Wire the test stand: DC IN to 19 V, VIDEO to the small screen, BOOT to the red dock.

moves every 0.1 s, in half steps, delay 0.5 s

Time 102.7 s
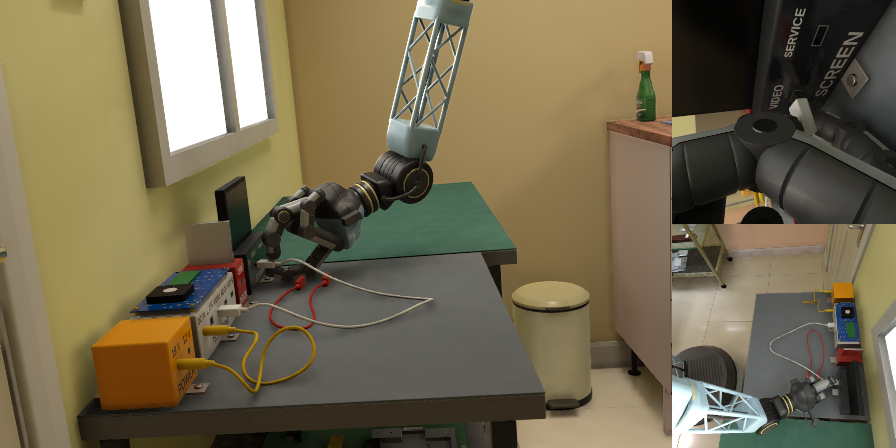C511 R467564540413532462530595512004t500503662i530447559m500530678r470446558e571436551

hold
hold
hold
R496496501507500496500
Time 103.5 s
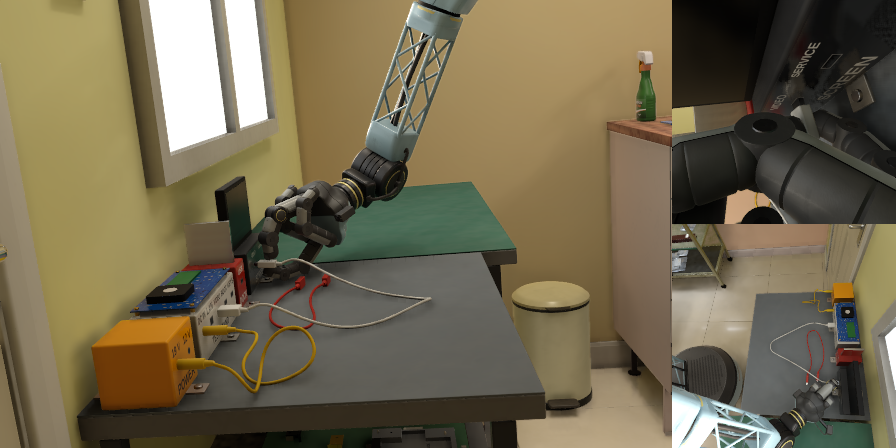C511 R466564541425533442527595519003t500504660i530447559m500531679r470446558e571444552

R494496498e492490479
R496498499502500501500e498496493
hold
hold
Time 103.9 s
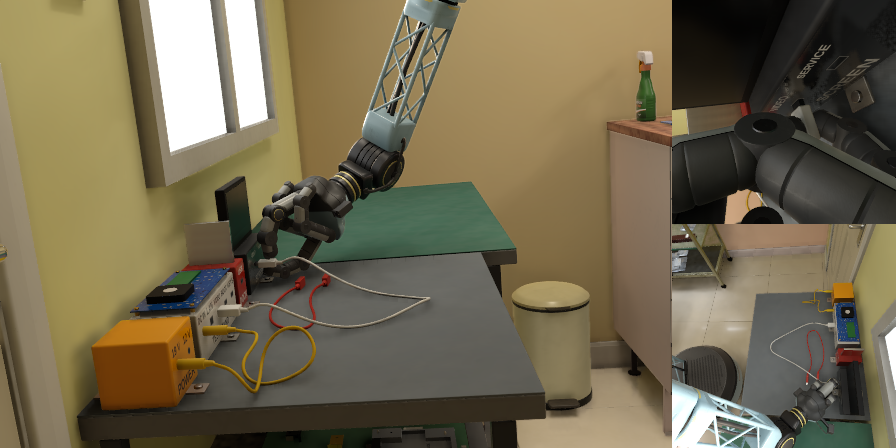C511 R465563541428541445531591526003t500505660i530447559m500531679r470446558e570438549

hold
Rt500496502m500493498
Rt500494502m500491500
Rt500492501
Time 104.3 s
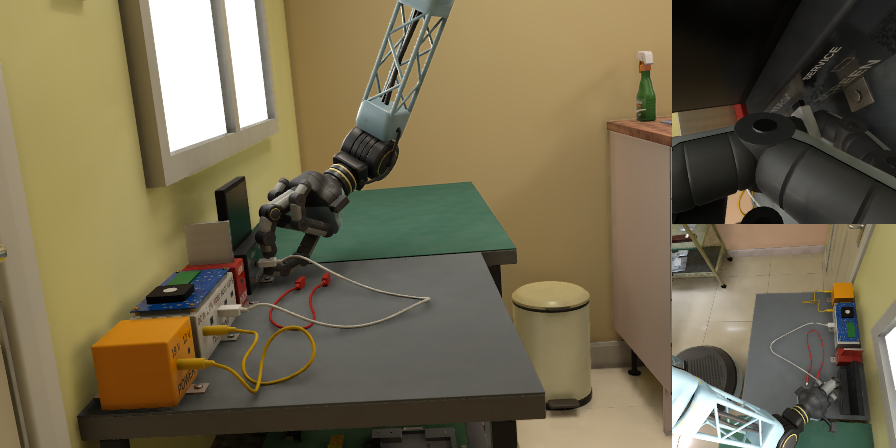C511 R465563541429547447535588531003t500505660i530447559m500531679r470446558e568435545

Rt500491501
hold
Rt500499498
Rt500506495m500495500
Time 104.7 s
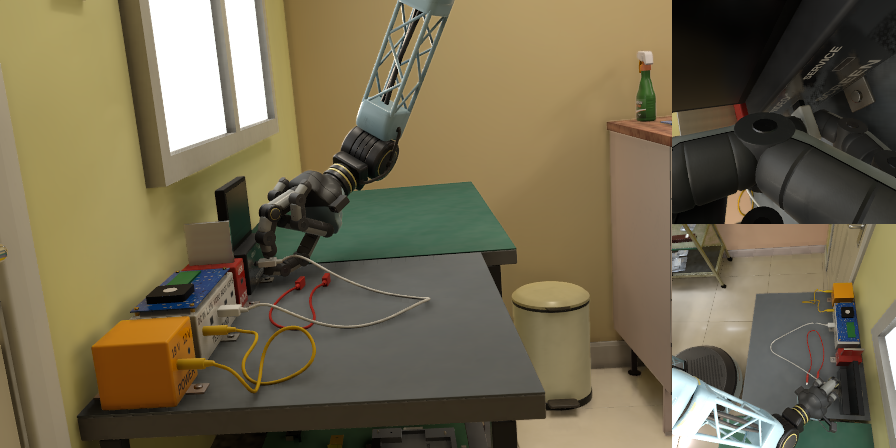C511 R465563541430547447535588531004t500504660i530447559m500531679r470446558e568435545

Rt500513492m500495500
Rt500515493m500494500
Rt500513495
Rt500512498m500491499
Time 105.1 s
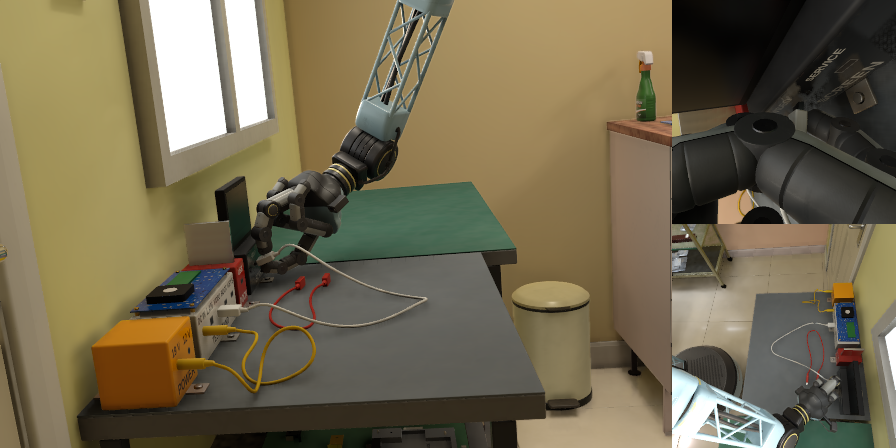C511 R465563541429547447535588531008t500495662i530447559m500526679r470446558e568435545

Rt500507501m500490499
Rt500501505m500490499
hold
hold
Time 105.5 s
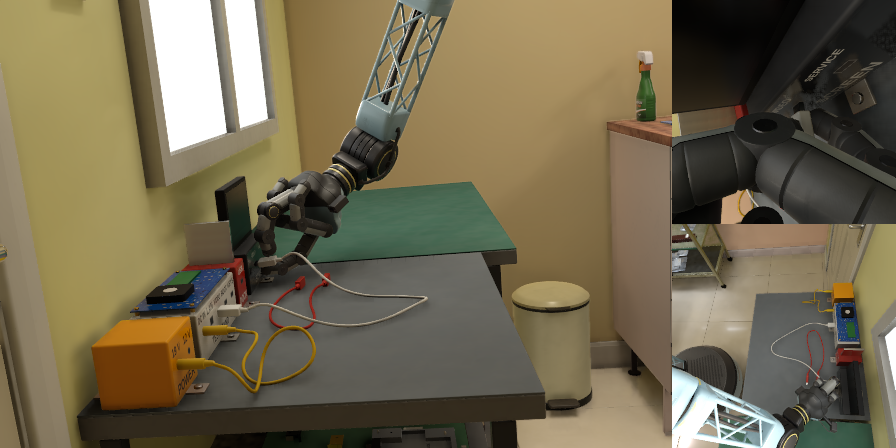C511 R465563541429547447535588531002t500504657i530447559m500529682r470446558e568435545

R504500499509500497500
R511498497523502492500
R511496493533502489500
R508496494536502486500
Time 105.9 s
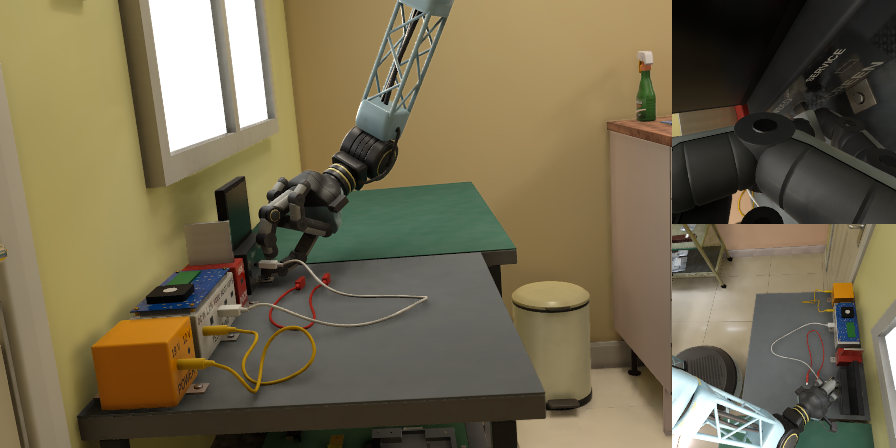C511 R465563541429547447535588531000t500510659i530447559m500533683r470446558e568435545

R503500497536502484500
R502500494538502484500
R502502494540504485500
R502502494538504484500e488468413
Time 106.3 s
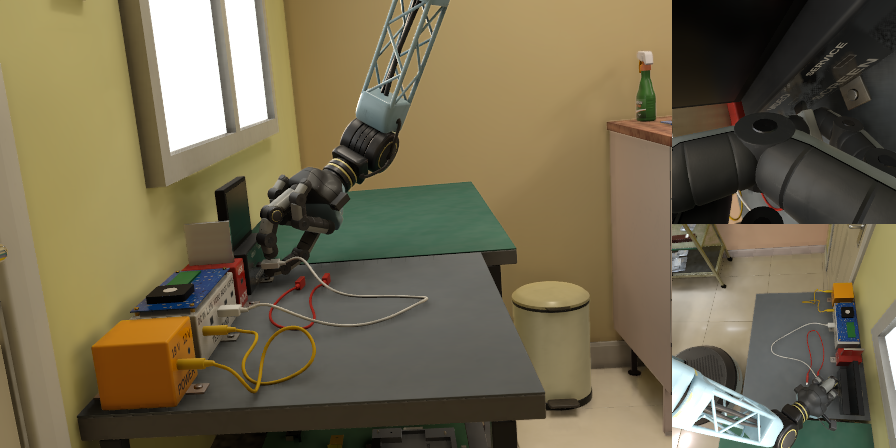C511 R466563541430552451537585537002t500507662i530447559m500532684r470446558e568431542

R501504496538504484500
R500504494538502486500
R500506494538502486500
R499508496538504484500
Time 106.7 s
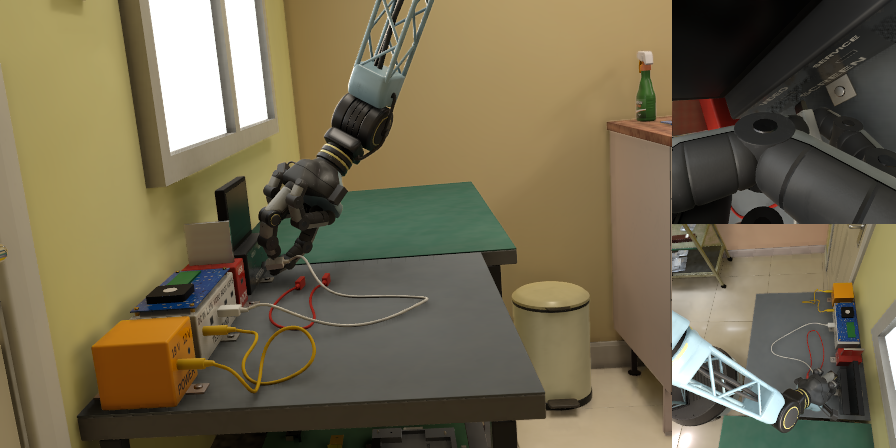C511 R467563540437571470546566559002t500507662i530447559m500532684r470446558e566420529

R499508498536504486500
R499506498530502490500
R501506498528502491500e495514432
R501506498526502491500
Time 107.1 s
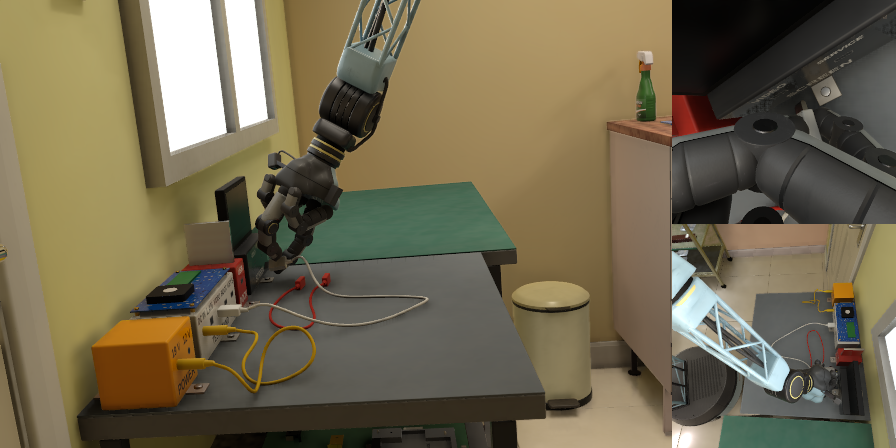C511 R468565540444583492553543573002t500507662i530447559m500532684r470446558e564414512

R499508496524502490500e495548377
R501508496524502490500e499560368
R501508498526504491500e506578362
R501508498528504491500e514594360
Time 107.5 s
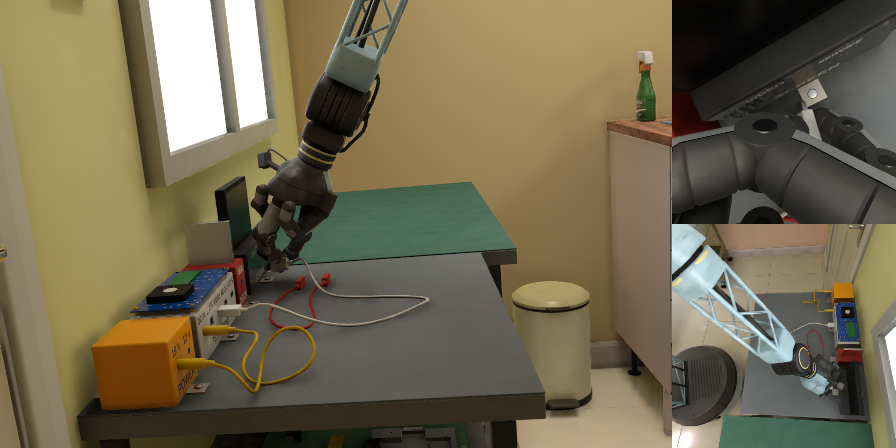C511 R468567540452587512557521579002t500507662i530447559m500532684r470446558e563414500

R501512498530502490500e521614366
R500512500533502489500e527624381
R502516501535502487500e532628401
R502520501530502490500e529614429
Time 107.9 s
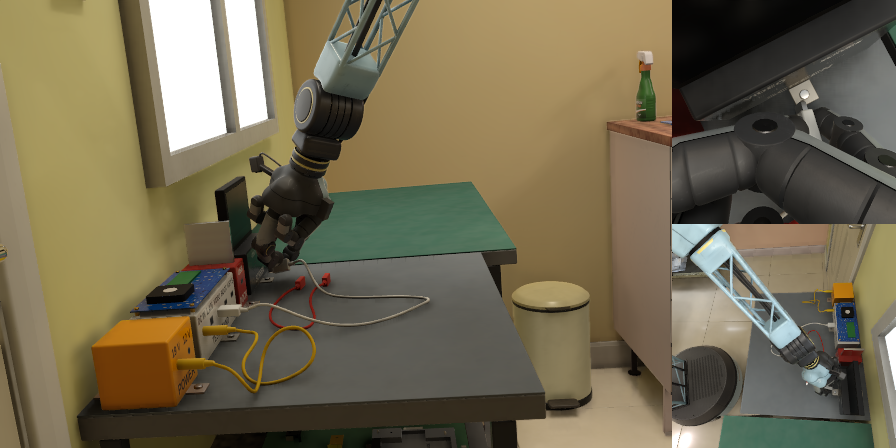C511 R468568540458587525559505581002t500507662i530447559m500532684r470446558e561423478

R503526503523502492500e523598457
R503520505516502496500e515562477
Re507528490
hold
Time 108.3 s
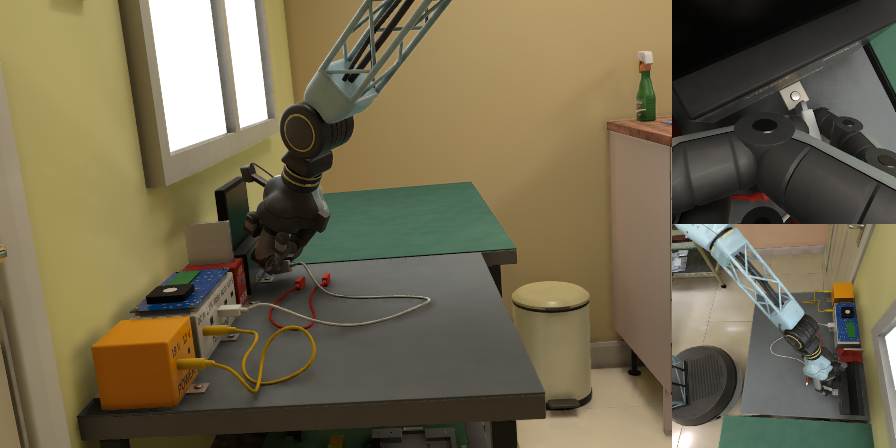C511 R468570540466582545560482578002t500507662i530447559m500532684r470446558e565443453

hold
hold
Rt500484511i500500499m500506498r500500499
Rt500480511i500500499r500500499
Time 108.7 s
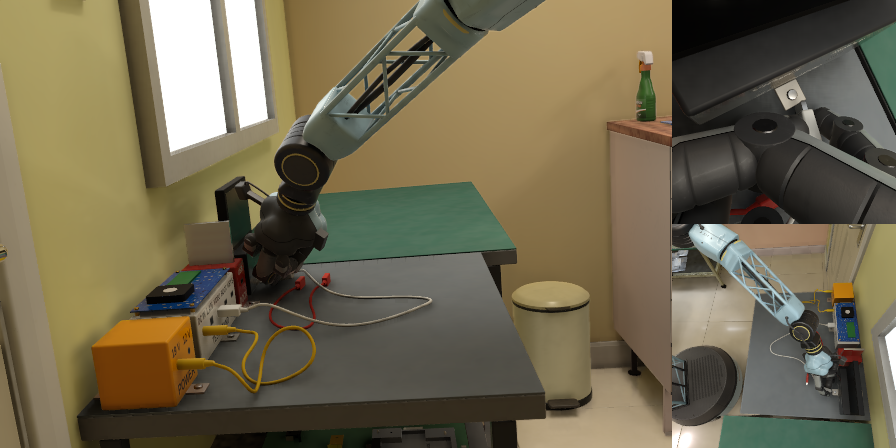C511 R468574541470576557559468574002t500507662i530447559m500532684r470446558e569462443

Rt500487505i500500499r500501500
Rt500491501i500501500m500503498r500501500
Rt500491501m500498498
Rt500491500m500496498r500500499
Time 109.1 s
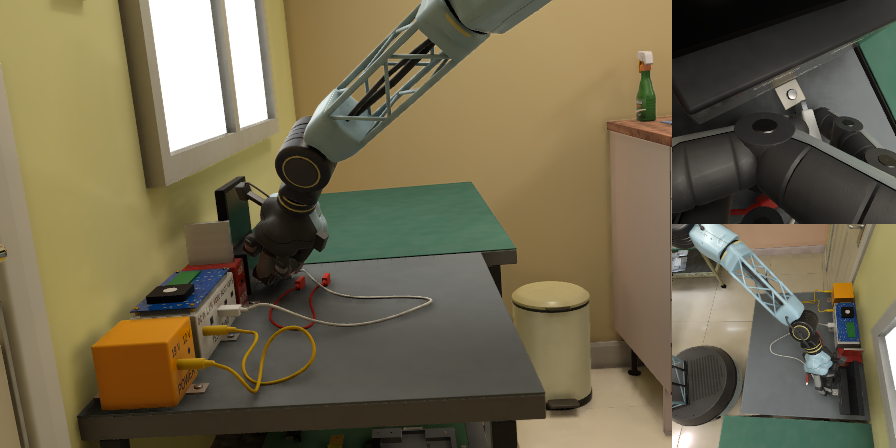C511 R468574541470576557559468574002t500507662i530447559m500532684r470446558e570463442

Rt500491500i500500499m500494498r500500499
Rt500491500m500495498
Rt500491500
Rt500491500
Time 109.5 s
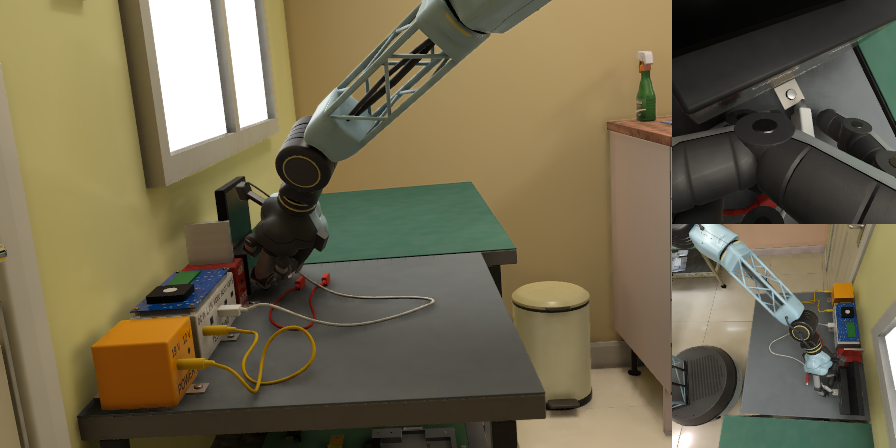C511 R469574541470576557560468574022t500492669i530447560m500537681r470446558e570463442

Rt500491499
Rt500491499
Rt500495499
R508502500499508496500t500500498
